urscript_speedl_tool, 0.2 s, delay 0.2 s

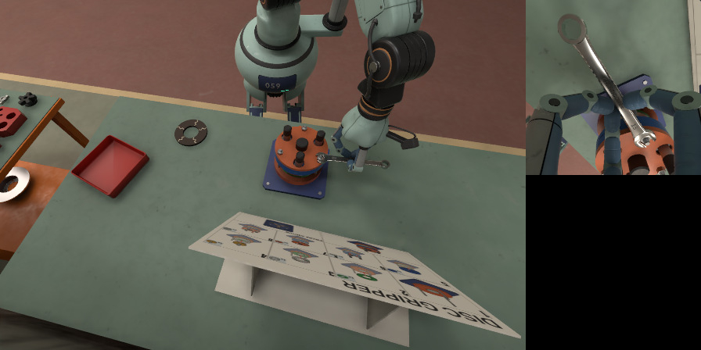R 198 506 317, -3 100 -9, -92 -6 -40, 7, tips 0 -8 133, 17 10 133, -7 2 132. Base. Camera 614, -2 88 48, 100 2 0

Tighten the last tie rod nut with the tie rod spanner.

speedl(in_tool([0.014, 0.004, 0.002, -0.01, -0.02, 0.17]), a=5)
rq_move(255)
set_thumb([0.000, 0.000, 0.000])
set_index([0.000, 0.000, 0.000])
set_middle([0.000, 0.000, 0.000])
set_base([0.000, 0.000, 0.00])
